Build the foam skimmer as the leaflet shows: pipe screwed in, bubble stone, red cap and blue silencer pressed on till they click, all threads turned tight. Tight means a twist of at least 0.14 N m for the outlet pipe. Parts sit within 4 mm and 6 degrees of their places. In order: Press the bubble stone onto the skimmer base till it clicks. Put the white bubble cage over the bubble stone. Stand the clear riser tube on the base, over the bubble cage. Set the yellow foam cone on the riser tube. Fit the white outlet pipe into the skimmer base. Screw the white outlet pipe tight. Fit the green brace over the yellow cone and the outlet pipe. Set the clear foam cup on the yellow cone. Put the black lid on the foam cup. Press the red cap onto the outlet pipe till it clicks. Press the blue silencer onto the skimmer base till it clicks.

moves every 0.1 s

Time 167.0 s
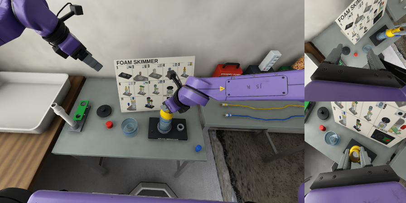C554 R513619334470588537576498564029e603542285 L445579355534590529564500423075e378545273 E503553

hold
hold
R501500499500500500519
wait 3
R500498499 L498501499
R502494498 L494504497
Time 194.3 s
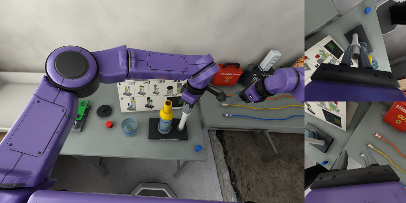C554 R590623348471588537576498565048e631564248 L536622331500600500427500432024e457549307 E503553

L500500500500568500500
L500500500500568500500
L500500500500568500500
L500500500500569500500
L500500500500557500500
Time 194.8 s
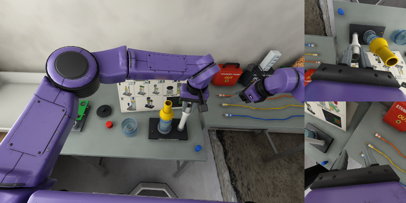C554 R590623348471588537576498565048e631564248 L536622331500600500403500525024e457550307 E503553

L500500500500536500500
hold
hold
hold
hold
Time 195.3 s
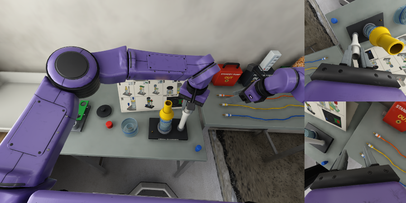C554 R590623348471588537576498565048e631564248 L536622331500600500415500553024e457550307 E503553

L500500500500500500514
hold
hold
hold
L499500500500496500500
L499500500500478500500e500497499
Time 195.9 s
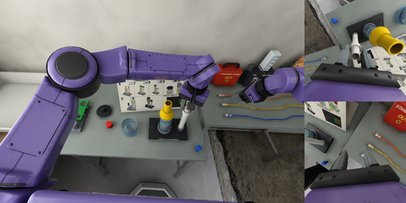C554 R590623348471588537576498565048e631564248 L536622331500600500415500553038e457550307 E503553

L499500500500456500500
L500499500500440500500
L500499500500434500500
L500500500500432500500
L500500500500432500500
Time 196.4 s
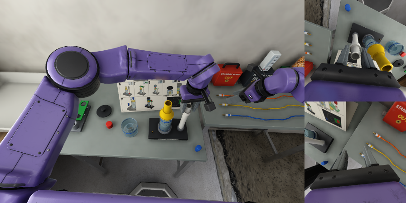C554 R590623348471588537576498565048e631564248 L536622331500600500403500477038e458550307 E503553

L500500500500432500500
L500500500501432500500e500498499
L500500500501431500500
L500500500500431500500
L499500500500432500500
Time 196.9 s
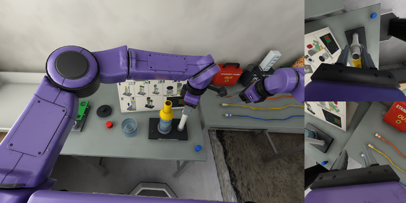C554 R590623348471588537576498565048e631564248 L536622331500600500467500406038e458549307 E503553

L499500500500432500500
L499500500500432500500e500497499
L500499500500431500500
L500499500500431500500
L500500500501432500500
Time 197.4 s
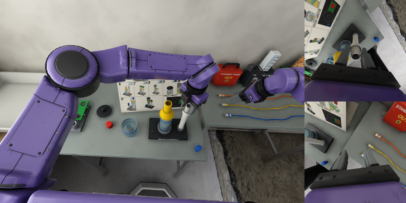C554 R590623348471588537576498565048e631564248 L536622331500600500561500421038e458549306 E503553

L500500499500432500500
L500500499500432500500
L500500500500431500500
L500500500500431500500
L500500500500432500500
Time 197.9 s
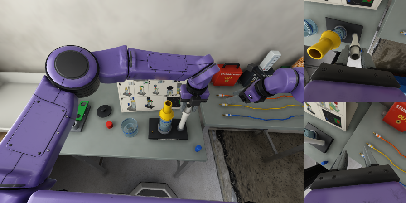C554 R590624348471588537576498565048e631564248 L536622331500600500600500509038e458549307 E503553

L499500500500432500500e501496498
L499500500500432500500
L499499500500431500500
L500499499500431500500
L500500500500432500500
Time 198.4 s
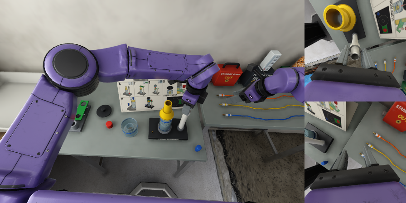C554 R590623348471588537576498565048e631564248 L536622331500600500546500589038e458548306 E503553

L500500500500432500500
L500500500500435500500
L500500500499454500500
L500500500499475500500
hold
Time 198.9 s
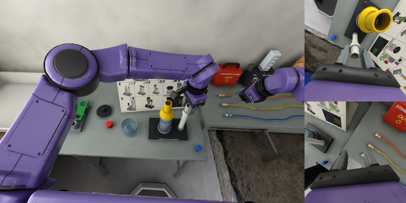C554 R590623348471588537576498565048e631564248 L536622331500600500470500595038e458548306 E503553

hold
hold
L500500499500500500480
hold
hold
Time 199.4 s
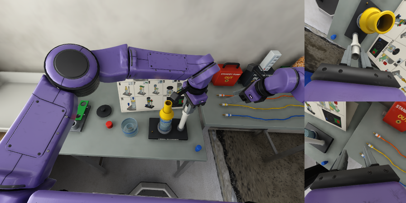C554 R590623348471588537576498565048e631564248 L536622331500600500468500595024e458548306 E503553

hold
L499500501500504500500
L499500500500522500492
L499500500500543500500
L499500500500558500500
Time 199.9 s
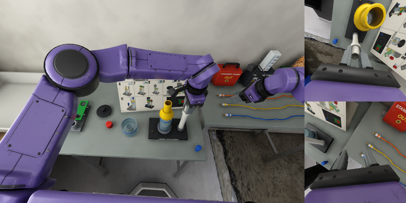C554 R590623348471588537576498565048e631564248 L536622331500600500497500600024e458548306 E503553

L500500500500564500500
L500500501500566500500
L500500501500566500500
L499500501500566500500
L499500501500566500500
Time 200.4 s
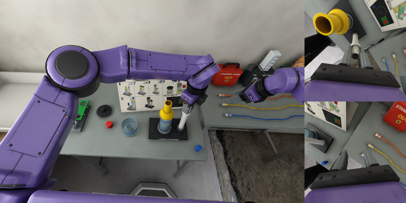C554 R590623348471588537576498565048e631564248 L536622331500600500580500560024e458549307 E503553

L499500501500567500500
L500500501500567500500e500498499
L500500501500567500500
L500500501500566500500
L500500500500566500500
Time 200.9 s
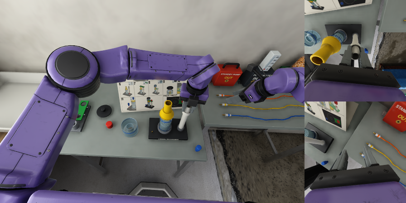C554 R590623348471588537576498564048e631564248 L536622331500600500595500468024e458549307 E503553

L500500500500567500500
L500500500500567500500
L500500501500567500500
L500500501500567500500
L500500501500567500500
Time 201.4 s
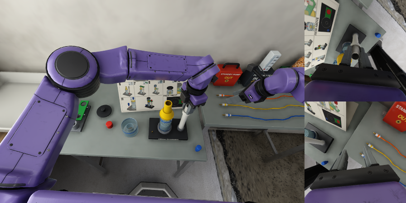C554 R590623348471588537576498565048e631564248 L536622331500600500526500404024e458550307 E503553

L500500500500566500500
L500500500500566500500
L500500500500567500500
L500500500500567500500
L500500500500567500500
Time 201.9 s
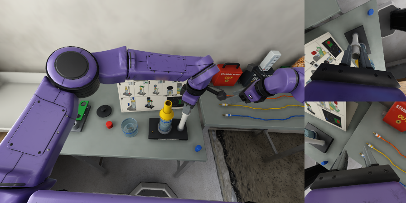C554 R590623348471588537576498565048e631564248 L536622331500600500435500424024e457550307 E503553

L500500500500566500500
L500500500500567500500
L500500500500567500500e502497498
L500500500500567500500
L500500500500563500500
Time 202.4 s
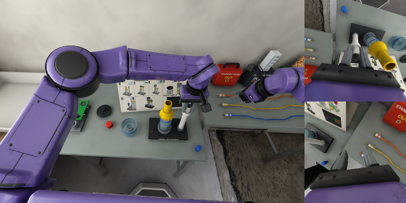C554 R590623348471588537576498564048e631564248 L536622331500600500401500510024e457549307 E503553

L500500500500545500500
L500500500500525500500
L500500500500487500500
hold
hold
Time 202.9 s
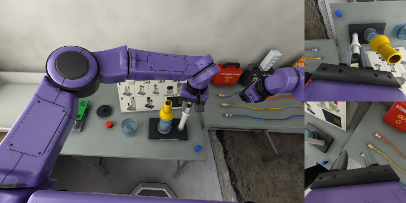C554 R590623348471588537576498565048e631564248 L536622331500600500403500524024e458549307 E503553

hold
hold
L500500499500499500514
hold
hold
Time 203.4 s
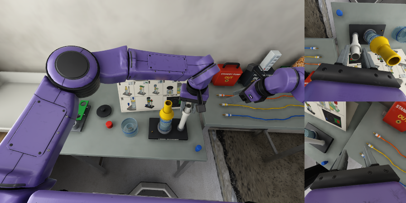C554 R590623348471588537576498564048e631564248 L536622330500600500402500521038e458549307 E503553

hold
L499500500500488500500
L499500500500467500500
L499500500500447500500
L500500500500436500500
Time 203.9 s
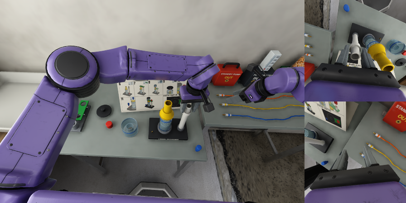C554 R590623348471588537576498565048e631564248 L536622330500600500402500482038e458550307 E503553

L500500500500433500500
L500500500500432500500
L500499500501432500500
L500499500501431500500e500498499
L500500500500443500500
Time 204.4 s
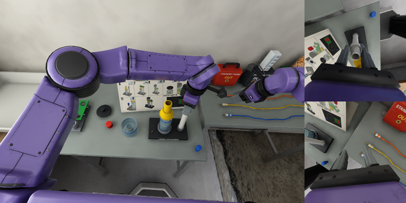C554 R590623348471588537576498565048e631564248 L536622331500600500461500408038e458550307 E503553

L500500500500465500500
hold
hold
L499500500500499500500
hold
